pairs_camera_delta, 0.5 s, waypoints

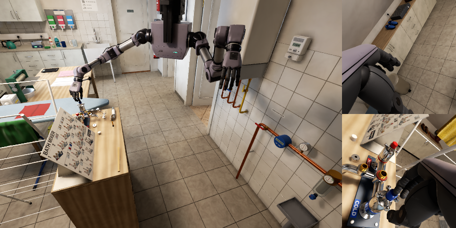R -751 -124 1328, -9 85 52, -1 52 -85, 31, tips 15 23 125, 22 68 124, 5 70 125, -11 40 66, -27 38 60. L 250 -153 768, -3 83 56, 27 -54 80, 96, tips 15 12 123, 26 -105 124, 5 -106 125, -16 -106 122, -40 -102 103. Base. Camera 831, 3 -82 -57

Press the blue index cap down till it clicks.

R: position x=+1 y=-6 z=-6 rotation rx=+1.6 ry=+0.2 rz=-0.3 grip=+2 thumb thumb_x=+0 thumb_y=+0 thumb_z=+0 index index_x=+0 index_y=+4 index_z=+2 middle middle_x=+0 middle_y=+1 middle_z=+0 ring ring_x=+0 ring_y=+0 ring_z=+0 little little_x=+0 little_y=+0 little_z=+0 | L: position x=+2 y=-1 z=+0 rotation rx=+0.1 ry=+0.1 rz=-0.1 thumb thumb_x=+0 thumb_y=+0 thumb_z=+0 | base forward=+0 left=+0 turn_left=+0.0
